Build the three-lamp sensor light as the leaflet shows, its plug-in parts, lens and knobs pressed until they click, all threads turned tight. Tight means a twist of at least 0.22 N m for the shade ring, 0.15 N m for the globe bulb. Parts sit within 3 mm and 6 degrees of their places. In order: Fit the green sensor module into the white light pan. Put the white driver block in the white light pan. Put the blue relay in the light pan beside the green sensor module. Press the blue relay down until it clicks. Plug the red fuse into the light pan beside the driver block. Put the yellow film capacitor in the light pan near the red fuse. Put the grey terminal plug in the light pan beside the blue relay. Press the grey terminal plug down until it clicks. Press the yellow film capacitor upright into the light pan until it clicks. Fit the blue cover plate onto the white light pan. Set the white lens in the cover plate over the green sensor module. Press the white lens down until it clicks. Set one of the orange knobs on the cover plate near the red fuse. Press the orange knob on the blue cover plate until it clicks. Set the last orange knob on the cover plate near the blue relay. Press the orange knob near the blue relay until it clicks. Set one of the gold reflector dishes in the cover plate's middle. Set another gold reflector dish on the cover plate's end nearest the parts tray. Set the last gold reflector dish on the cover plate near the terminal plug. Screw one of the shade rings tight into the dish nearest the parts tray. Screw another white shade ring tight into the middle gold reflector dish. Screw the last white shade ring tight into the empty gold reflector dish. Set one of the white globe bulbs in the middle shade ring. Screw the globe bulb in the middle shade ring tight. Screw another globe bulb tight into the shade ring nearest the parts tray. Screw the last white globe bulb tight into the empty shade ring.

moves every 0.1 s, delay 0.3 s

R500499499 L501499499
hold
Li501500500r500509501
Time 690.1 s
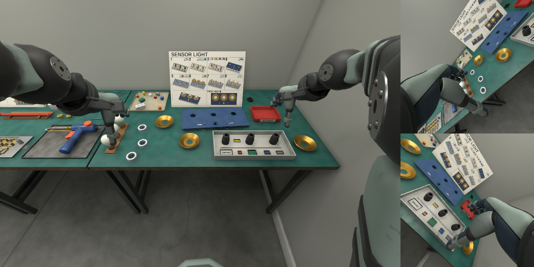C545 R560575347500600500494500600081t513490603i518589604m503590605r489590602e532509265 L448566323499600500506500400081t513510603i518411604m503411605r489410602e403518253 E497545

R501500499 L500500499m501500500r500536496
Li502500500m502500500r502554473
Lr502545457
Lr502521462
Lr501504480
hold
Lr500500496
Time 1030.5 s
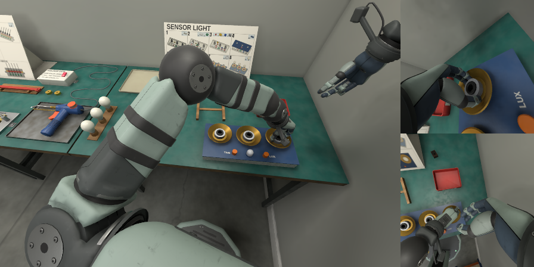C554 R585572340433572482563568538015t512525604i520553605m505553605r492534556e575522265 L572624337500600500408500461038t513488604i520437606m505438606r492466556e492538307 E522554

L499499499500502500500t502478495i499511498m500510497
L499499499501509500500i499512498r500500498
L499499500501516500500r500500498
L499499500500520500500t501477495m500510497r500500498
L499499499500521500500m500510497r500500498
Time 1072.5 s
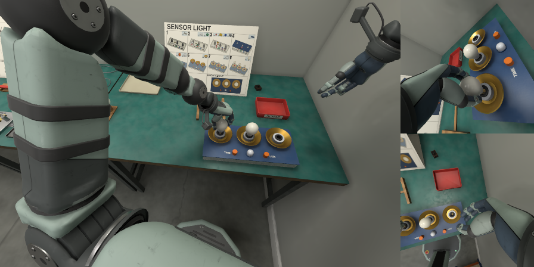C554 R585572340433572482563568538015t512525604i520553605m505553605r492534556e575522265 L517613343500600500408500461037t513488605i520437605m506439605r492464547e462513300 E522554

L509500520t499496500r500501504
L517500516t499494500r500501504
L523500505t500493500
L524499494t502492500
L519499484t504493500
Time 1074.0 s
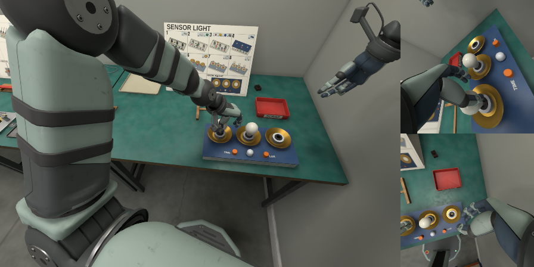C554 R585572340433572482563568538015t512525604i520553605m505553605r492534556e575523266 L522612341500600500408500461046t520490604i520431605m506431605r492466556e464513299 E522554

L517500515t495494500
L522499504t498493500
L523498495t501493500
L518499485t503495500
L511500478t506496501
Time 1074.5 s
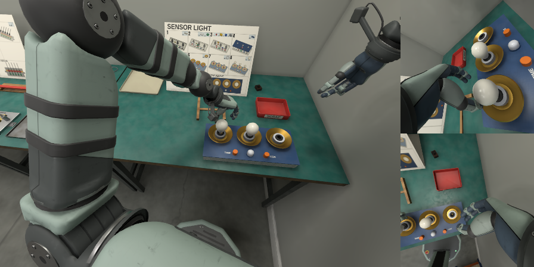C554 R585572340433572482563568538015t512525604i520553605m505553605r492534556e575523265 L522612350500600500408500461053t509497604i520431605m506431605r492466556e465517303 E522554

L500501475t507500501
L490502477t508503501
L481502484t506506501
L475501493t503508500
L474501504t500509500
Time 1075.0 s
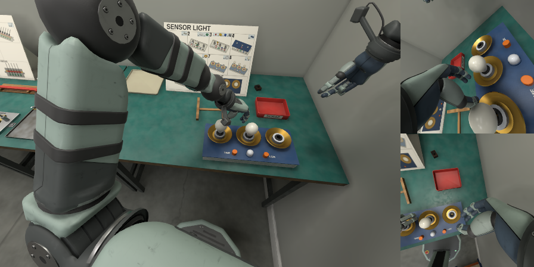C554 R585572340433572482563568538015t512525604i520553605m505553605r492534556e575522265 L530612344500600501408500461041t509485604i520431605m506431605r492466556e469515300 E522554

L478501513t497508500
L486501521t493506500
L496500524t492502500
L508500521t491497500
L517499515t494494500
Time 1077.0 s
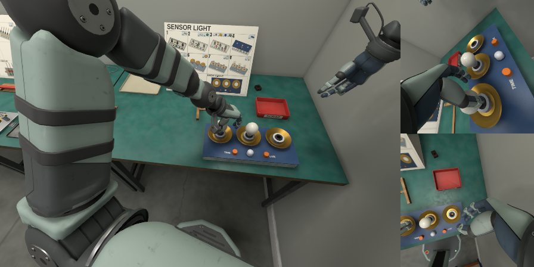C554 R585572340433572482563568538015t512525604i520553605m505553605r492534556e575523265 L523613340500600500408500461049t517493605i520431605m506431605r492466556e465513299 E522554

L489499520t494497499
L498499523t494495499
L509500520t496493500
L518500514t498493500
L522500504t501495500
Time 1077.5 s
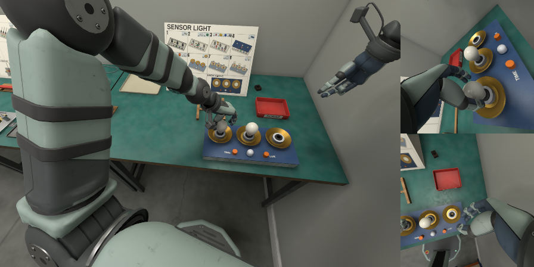C554 R585572340433572482563568538015t512525604i520553605m505553605r492534556e575523266 L519613344500600500408500461054t513498604i520431605m506431605r492466556e463514301 E522554

L521499495t503496501
L517499485t504498501
L510500479t504500501
L500500475t506502500
L490501477t506505500
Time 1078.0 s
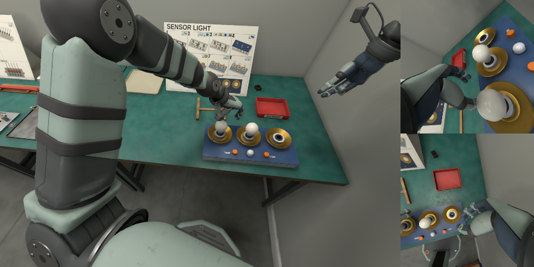C554 R585572340433572482563568538015t512525604i520553605m505553605r492534556e575522265 L527613350500600500408500461046t508490604i520431605m506431605r492466556e467518304 E522554

L481502483t505507500
L475501493t502509500
L474501504t499509500
L478501514t496508500
L487501520t493505500
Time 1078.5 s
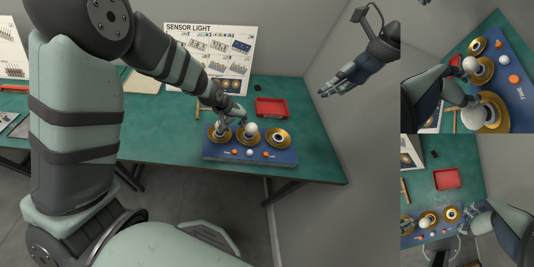C554 R585572340433572482563568538015t512525604i520553605m505553605r492534556e575522265 L527613341500600501408500461043t516486604i520431605m506431605r492466556e467514299 E522554

L496500524t491501500
L507499521t492496500
L516499514t495494500
L522499504t498493500
L523499495t501493500
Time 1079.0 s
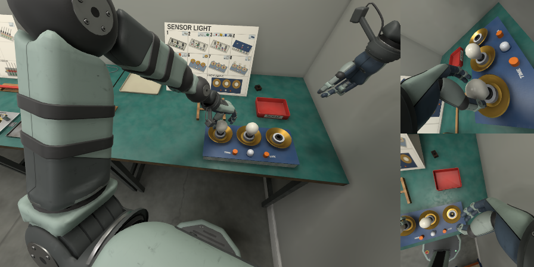C554 R585572340433572482563568538015t512525604i520553605m505553605r492534556e575523266 L519614346500600500408500461056t516499604i520431605m506431605r492466556e463516303 E522554

L519499485t503494501
L512500477t505497501
L501500472t506500501
L489501472t507503500
L477501481t505504500
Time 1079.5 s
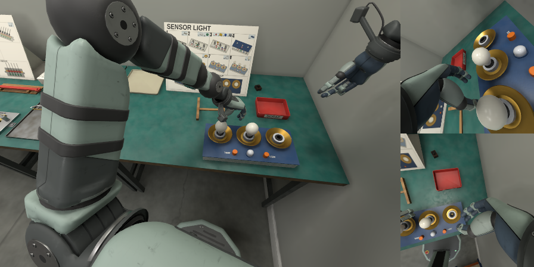C554 R585572340433572482563568538015t512525604i520553605m505553605r492534556e575522265 L529613349500600501408500461046t507490604i520431605m506431605r492466556e469518303 E522554

L472500492t502503500
L473500505t499502500
L477500514
L485500511t498500500
L493499503t498499500
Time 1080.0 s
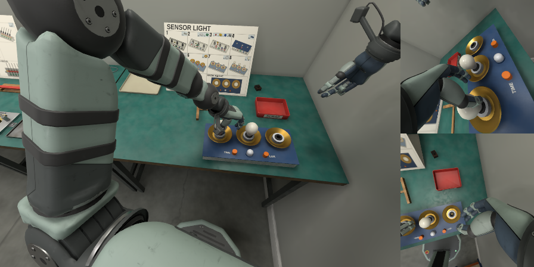C554 R585572340433572482563568538015t512525604i520553605m505553605r492534556e575522266 L523614339500600501408500461047t515490605i520431605m506431605r492466556e465513299 E522554

hold
hold
hold
hold
hold
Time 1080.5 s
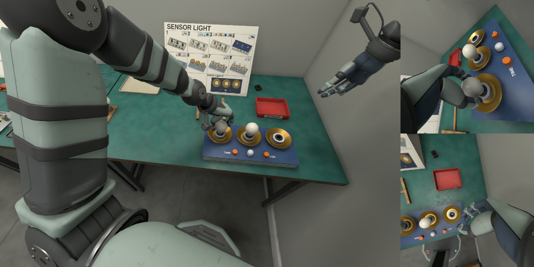C554 R585572340433572482563568538015t512525604i520553605m505553605r492534556e575522265 L517614342500600500408500461048t513491605i520431605m506431605r492466556e461513300 E522554

hold
L499500499
hold
L498500500
L499500500
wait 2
L500498498
L501498498
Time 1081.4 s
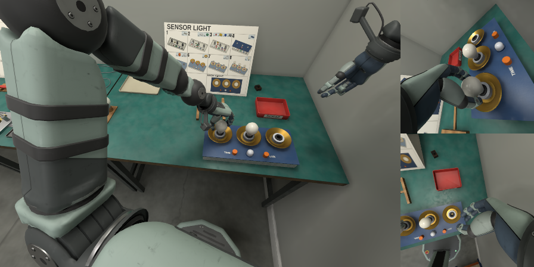C554 R585572340433572482563568538015t512525604i520553605m505553605r492534556e575522265 L517614343500600500408500461048t512491605i520431605m506431605r492466556e461514301 E522554

L501498498
hold
hold
hold
Lt500497500i500504500m500503500
Lt500495500i500505500m500505500
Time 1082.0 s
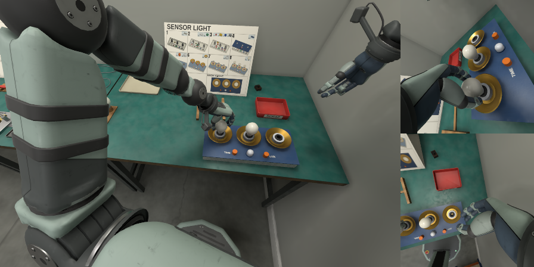C554 R585572340433572482563568538015t512525604i520553605m505553605r492534556e575522265 L517614342500600500408500461048t512491605i520431605m506431605r492466556e461513300 E522554

Li500505500
Lt500501500i500505500m500505500
Lt500501500i500505500m500505500
Li500499500m500505500
Lt501492499i500502499m500502499r500500499
Lt501483497i499505499m500504498r500500497
Li499506499
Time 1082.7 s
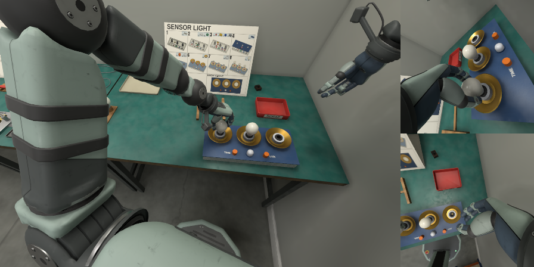C554 R585572340433572482563568538015t512525604i520553605m505553605r492534556e575522265 L517613342500600500408500461040t512490605i520437605m506437605r492466556e461513300 E522554

Lt501486498m500505498
L500499499500505500500t502486498i499508499m499508498r500500498
L500499499500513500500r500500498
L500499499500519500500t501486498m500507499r500500498
L499499499500521500500t499485498i500508499r500500498
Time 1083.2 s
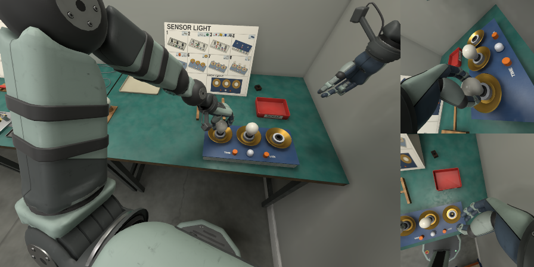C554 R585572340433572482563568538015t512525604i520553605m505553605r492534556e575522265 L517614342500600500408500462037t512487604i520437605m506437605r492466553e461513300 E522554

L499499499501521500500t498482497i500509499m501507499r500500498
L499499498501521500500t498481496i500511498m500508497r500500498
L499499498500519500500t498481496i499512498m500509497r500499498
L499500498500513500500t497481496
L499499498500509500500r500499499
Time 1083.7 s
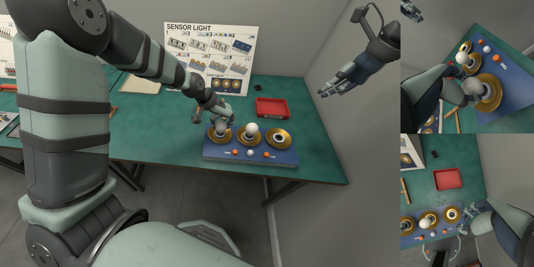C554 R585572340433572482563568538015t512525604i520553605m505553605r492534556e575522265 L517614342500600501400500495036t515486604i520436605m505438605r492466550e459517305 E522554

L499499497500508501500
L499499498500497500500
Lt495482496r500499499
hold
hold
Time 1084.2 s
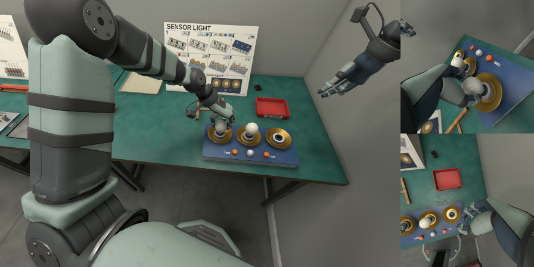C554 R585572339433572482563568538015t512525604i520553605m505553605r492534556e575522265 L517614342500600501401500514035t515485604i519436605m504439605r492465548e458520308 E522554

hold
R496489490 L499500499t498491499i500506499m501504499
R492477480 Lt499500500i500500501m500501500
R488466472 Lt500501500i500499500m500499500
R487463469 L499499499
R488465471 Lt500501500i500499500m500499500
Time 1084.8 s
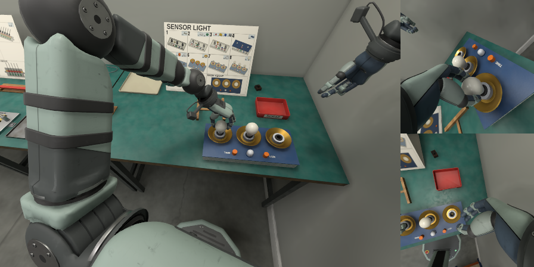C554 R585572339433572482563568538015t512525604i520553605m505553605r492534556e575521264 L517614342501600501400501509035t513485604i520437605m504438605r492464547e458519307 E522554

R490470475 L500496499i500499500m500499500
R494483485 L500483499t500505500i500495500m500495500r500500501
R498494494 L497471500t500507500i500493500m500490500r500501504
R500499498 L482472505500496500500m501491500r500502505
L465481511500492500500m501495500r500502506
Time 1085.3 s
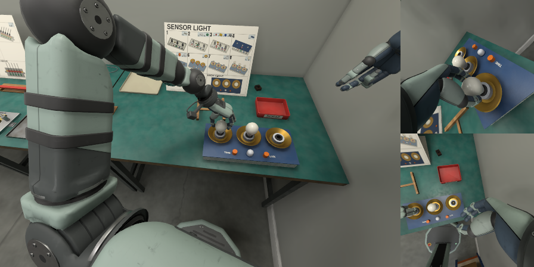C554 R579553325433572482563568538015t512525604i520553605m505553605r492534556e571510250 L517613343501600501400500509040t513488605i520434606m504436605r492464547e458519308 E522554

L453493514500491500500
L448501516500491500500r500501503
L447504517500491500500r500500502
L447504516500491500500
L447504516500491501500
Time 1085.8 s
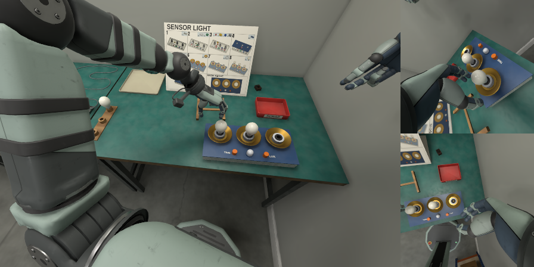C554 R579552323433572482563568538015t512525604i520553605m505553605r492534556e570509249 L505603347501600501400501500055t513494605i520427606m505427605r492466553e448514302 E522554

L447504516500492501500i500500499
L447503516500492500500
L448503517500491500500
L447504516500491501500
L448504516500491501500
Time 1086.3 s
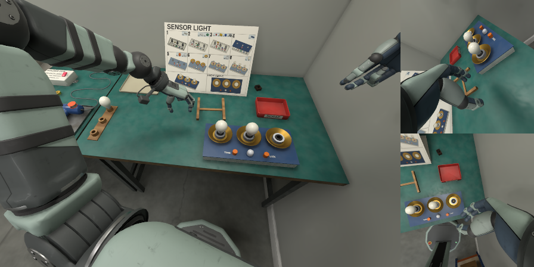C554 R579552323433572482563568538015t512525604i520553605m505553605r492534556e571509249 L477605356500600501401501484055t513495605i520427606m505427605r492466555e434515301 E522554

L448504516500491501500
L449504516500491500500
L448504516500492500500
L448503516500492501500
L448503515500491501500
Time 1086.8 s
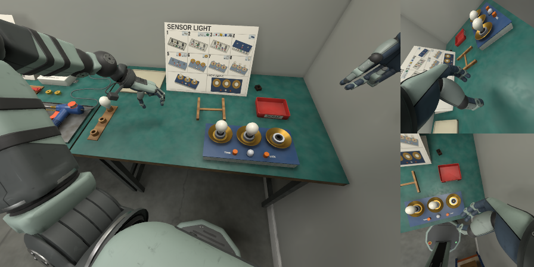C554 R579552324433572482563568538015t512525604i520553605m505553605r492534556e571509249 L449608365500600500405500468055t513495605i520427605m505427605r492466555e421521301 E522554

L448504515500491500500
L449504515500491500500
L448505516500491501500
L450506515500491501500
L453506515501492500500
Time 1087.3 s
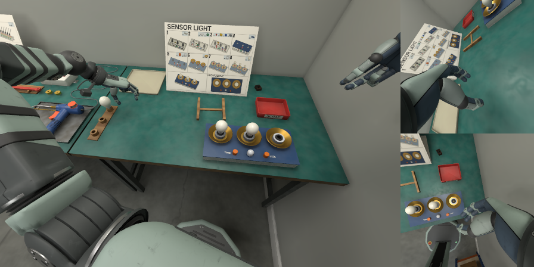C554 R579552324433572482563568538015t512525604i520553605m505553605r492534556e571509249 L421610374501600500411500454055t513495605i520427605m505427605r492466555e410531302 E522554

L461505512501493500500
L468504508500494501500
L483501504
L494500500
hold
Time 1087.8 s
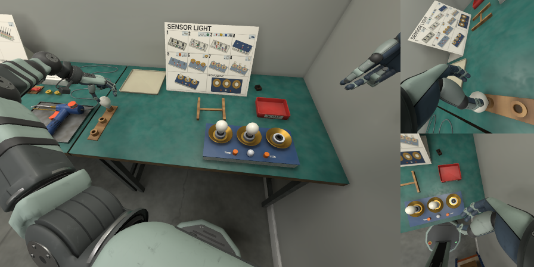C554 R579552324433572482563568538015t512525604i520553605m505553605r492534556e571509249 L396614382501600500419501441055t513495605i520427605m505427605r492466555e400549305 E522554

hold
hold
hold
L502498498
L503497498
hold
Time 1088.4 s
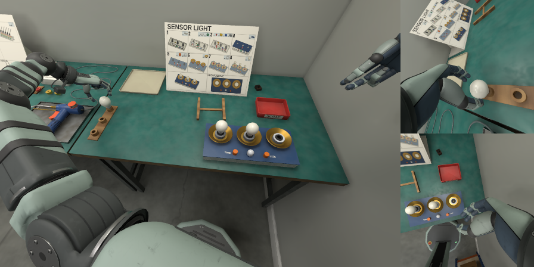C554 R579552323433572482563568538015t512525604i520553605m505553605r492534556e571509249 L391615383500600500421500439055t513495605i520427605m505427605r492466555e399553306 E522554

hold
hold
L501508498
L502516498501499500500
L502517498
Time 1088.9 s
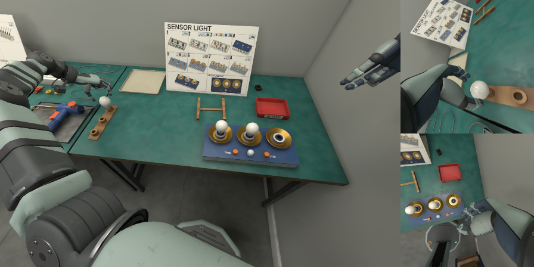C554 R579552323433572482563568538015t512525604i520553605m505553605r492534556e571509249 L392614383500600500421500439055t513495605i520427605m505427605r492466555e400552306 E522554

L501513498
L500508498
hold
hold
hold
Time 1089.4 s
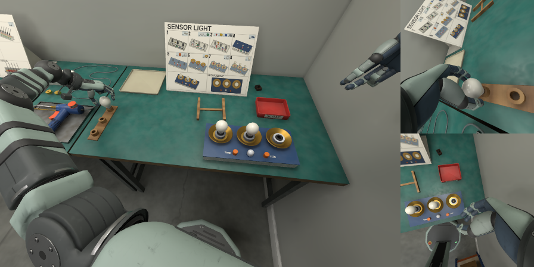C554 R579552323433572482563568538015t512525604i520553605m505553605r492534556e571509249 L392621383500600500421500438055t513495605i520427605m505427605r492466555e399555307 E522554

L501497498t500497500i500505500m500504500
L501496498t500495500i500506500m500505500
Li500506500m500505500
Lt500496500i500505500m500505500
Lt500496500i500505500m500505500
Lt500496500i500505500m500505500
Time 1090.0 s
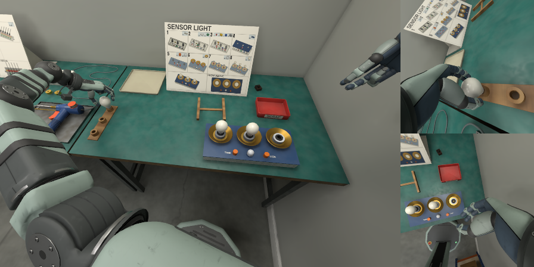C554 R579552323433572482563568538015t512525604i520553605m505553605r492534556e571509249 L392621383500600500421500438050t513493605i520431605m505429605r492466555e399555307 E522554

Lt500496500i500504500m500505500
L501496498t500501500i500499500m500505500
L501484498t500499500i499500500m500501500
L504471498t500494499i499502500m500502499
L518468495500501500500t500488499i499505500m500503499r500500498
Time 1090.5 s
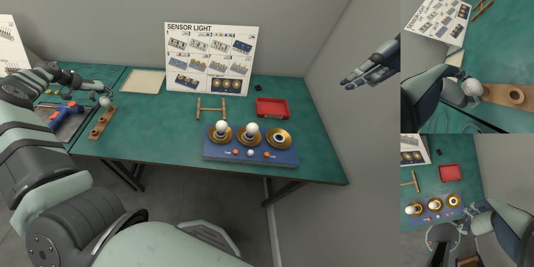C554 R579552323433572482563568538015t512525604i520553605m505553605r492534556e571509249 L392621383500600500421500438040t513489605i520437605m505436606r492466555e399555307 E522554

L534473490500502500500t500490499
L546481487500503500500t500490499i500505499m500505499r500500497
L551488485i500506499e517462490
L552492485500502499500t501489498m500506498r500500498e518468491
L551493485500502499500t501488498i499506499m500507498r500500498e520473494
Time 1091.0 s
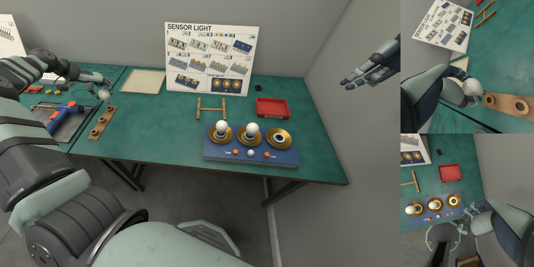C554 R579552323433572482563568538015t512525604i520553605m505553605r492534556e571509249 L399610382500600500421500439038t513487605i520437606m505437606r492466554e402544304 E522554

L552493485500502500500t501487498i499507499r500500498e522475495
L554492485500502500500r500500498
L553492485500502500500r500500498
L553492486500502500500r500500498
L553492486500503500500
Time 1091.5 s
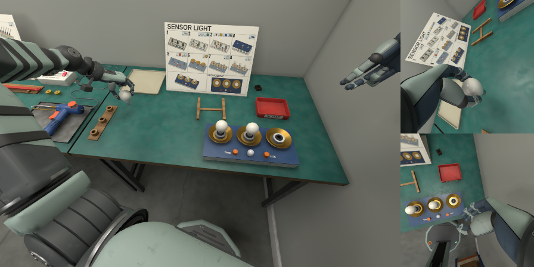C554 R579552324433572482563568538015t512525604i520553605m505553605r492534556e571509249 L422606375500600500419501442037t513487604i520437605m505438605r492466551e412526299 E522554

L553492485
L553492485500502499500r500499499
L553492485500502499500
L553493485500502499500
L552493485500502500500
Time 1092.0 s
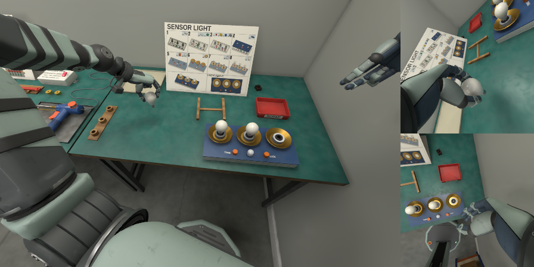C554 R579552324433572482563568538015t512525604i520553605m505553605r492534556e571509249 L450602369500600500416500445037t513487604i520437605m505438605r492466548e425516297 E522554

L552492486500502500500r499499499
L552492486500503500500
L553493485
L552493485500502499500
L552492485500502499500
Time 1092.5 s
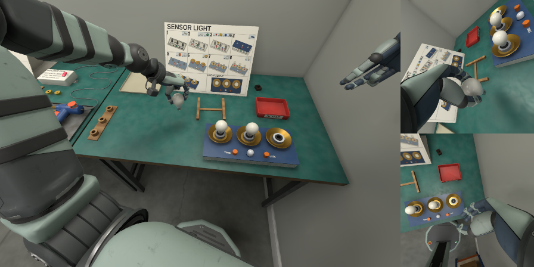C554 R579552324433572482563568538015t512525604i520553605m505553605r492534556e571509249 L478599361500600500415500448037t513487604i520437605m505438605r492465547e438510295 E522554

L551492486500502499500
L551492485500502500500
L552493485500502500500
L552493485500502499500
L552493486500502499500
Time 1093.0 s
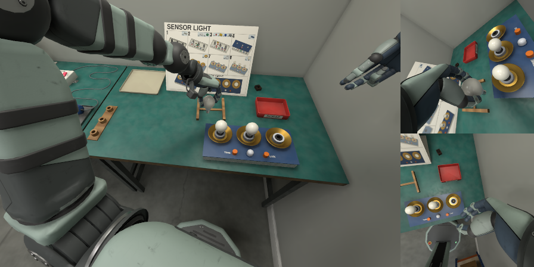C554 R579552324433572482563568538015t512525604i520553605m505553605r492534556e570509249 L508595354500600500412500452037t513487604i520437605m505438605r491464547e453508293 E522554

L551493486500502500500
L551495485500502500500
L550499485500502499500
L550505486500503499500
L549512486
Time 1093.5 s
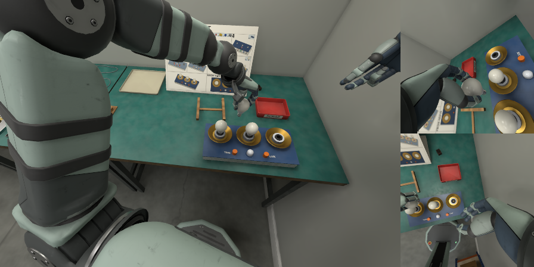C554 R579552323433572482563568538015t512525604i520553605m505553605r492534556e570509249 L536591347500600500411500455037t513487604i520437605m505438605r491464547e469510292 E522554

L547518487501502500500e531523508
L543522488501502500500e527526512
L536524490500502499500e521527515
L521524493e513523515
L508522497e506518514
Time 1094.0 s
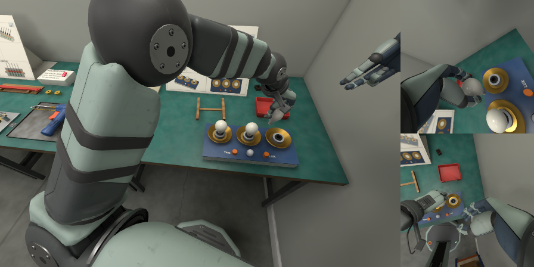C554 R578552324433572482563568538015t512525604i520553605m505553605r492534556e570509249 L562596340500600500409500459037t513487604i520437605m505438605r491464547e486518293 E522554

L500513499e502511510
L498504500
R498499499
L499499499
hold
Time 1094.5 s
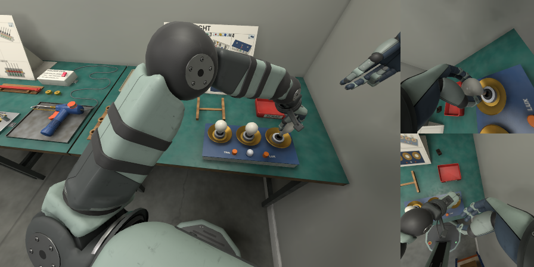C554 R578552323433572482563568538015t512525604i520553605m505553605r492534556e570509249 L573607337500600500408500460037t513487604i520437605m505438605r491464547e492528299 E522554

hold
L498499500
L497499500
L497499500
hold
hold
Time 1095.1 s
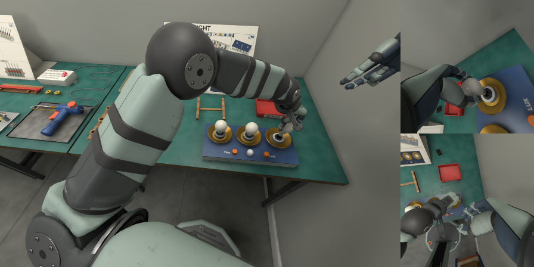C554 R578552324433572482563568538015t512525604i520553605m505553605r492534556e570509249 L573607337500600500408500460037t513487604i520437605m505438605r491464547e492528299 E522554

L498502499
L498504498
L498504498
L499504498
L499504499
L499504499
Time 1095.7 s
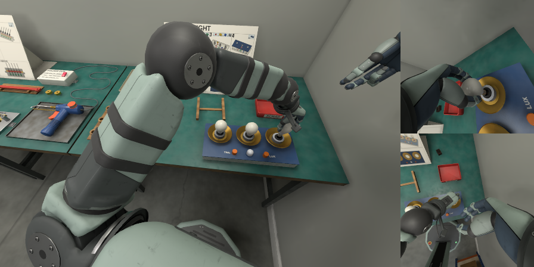C554 R578552324433572482563568538015t512525604i520553605m505553605r492534556e570509249 L572608337500600500408500460037t513487604i520437605m505438605r491464547e491528299 E522554

L498504499
L498504499
L499504500
L499503499
L498503499
